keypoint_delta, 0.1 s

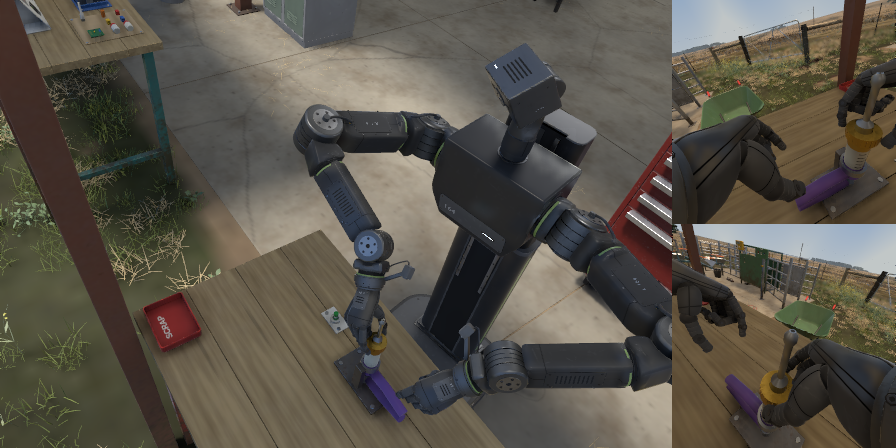R 171 952 551, 39 87 -30, -61 0 -79, 30, tips 13 10 104, 13 68 105, 5 36 62, -8 33 55, -18 33 50. L 238 947 451, -25 88 40, 84 0 54, 30, tips 13 -10 105, 12 -69 106, 5 -36 62, -8 -34 56, -18 -33 50. Base. Camera 1930, 7 73 68, 100 -9 0

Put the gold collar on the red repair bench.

R500500501495500493504499504t500505500i500495500m500500500r500500500l500500499 L500500500500500500500500500t500500500i500500500m500500500r500500500l500500500 B500500500
